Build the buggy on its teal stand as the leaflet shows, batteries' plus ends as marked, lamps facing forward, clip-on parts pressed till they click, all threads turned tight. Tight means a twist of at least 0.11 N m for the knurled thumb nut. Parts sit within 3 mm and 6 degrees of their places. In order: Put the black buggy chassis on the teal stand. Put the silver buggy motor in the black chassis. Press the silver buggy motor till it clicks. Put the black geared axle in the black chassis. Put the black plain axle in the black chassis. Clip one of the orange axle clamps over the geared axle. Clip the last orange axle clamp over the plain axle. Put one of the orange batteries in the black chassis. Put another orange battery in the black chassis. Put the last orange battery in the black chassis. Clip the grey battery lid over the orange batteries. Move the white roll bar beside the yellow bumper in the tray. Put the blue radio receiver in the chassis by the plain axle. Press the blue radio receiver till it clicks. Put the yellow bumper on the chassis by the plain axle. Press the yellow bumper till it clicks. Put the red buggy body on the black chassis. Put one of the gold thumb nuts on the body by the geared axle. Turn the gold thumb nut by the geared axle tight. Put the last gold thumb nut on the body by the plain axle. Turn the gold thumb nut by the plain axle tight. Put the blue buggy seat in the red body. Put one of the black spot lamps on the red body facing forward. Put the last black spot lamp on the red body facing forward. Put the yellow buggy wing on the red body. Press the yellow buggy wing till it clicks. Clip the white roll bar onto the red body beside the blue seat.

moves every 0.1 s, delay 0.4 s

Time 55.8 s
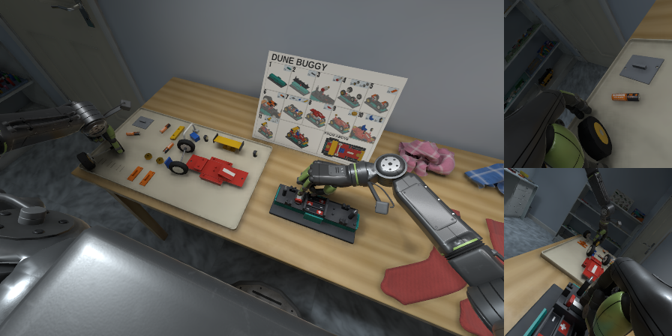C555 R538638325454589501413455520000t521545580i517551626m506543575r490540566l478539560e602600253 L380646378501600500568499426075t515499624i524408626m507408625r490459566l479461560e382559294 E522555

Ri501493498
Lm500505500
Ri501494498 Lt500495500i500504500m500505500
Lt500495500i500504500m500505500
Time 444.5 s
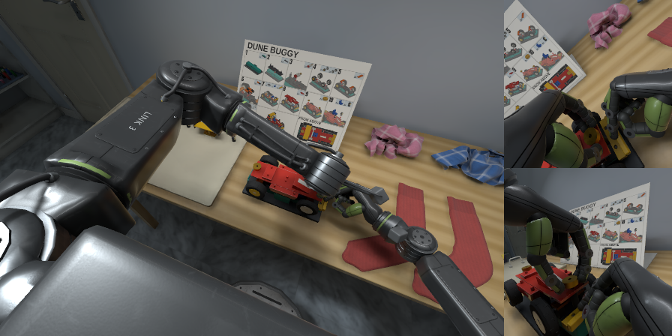C555 R555640322419552528508463593000t521544580i518542622m506543575r490540566l478539560e605609215 L549631324500600499483499401024t516473624i524434625m507434625r490458557l478459551e474563331 E522555

L498499499500443501500t500493498i499504499m499503499r500500504l501501503e533503480
Ri501494497 L499499499501469500500t500488497i499507498m500506498r500500499l501500499e521489491
L500499500501513500500t501486496i499507498m500506498e497490505
Ri501493497 L499500501500544500500r500500497e477497515
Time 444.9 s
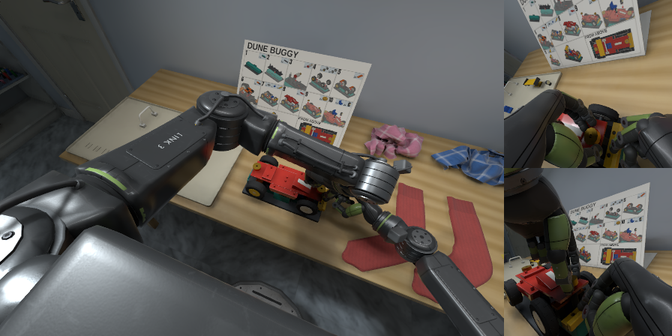C555 R555640322419552528508463593000t521544580i519541622m506543575r490540566l478539560e605609215 L548631324500600499562499421024t515473624i524434626m506434625r490459564l478461558e489571322 E522555

L499499501500554500500r500500497l501499498
L500499501500556500500l501499498
L500500500500556500500r500500497l500499498
L501500500500556499500r500500497l500500498
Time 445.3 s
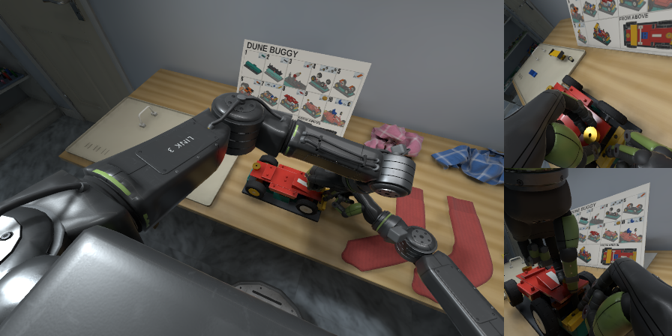C555 R554640322419552528508463593000t521544580i518541622m506543575r490540566l478539560e605609215 L548631324499600499551500414017t515470623i523437625m506438624r490459562l479460556e489569323 E522555

Ri501494497 L501500500500556499500l500500498
Ri501495497 L501500500500556500500t501494499i500503500m500501500r500500499l500500499
L501500499499556500500t501500500i500499500m500500501r500500502l500500501e462480509
Ri500494497 L501499499t500501500i500498500m500498500r500500502
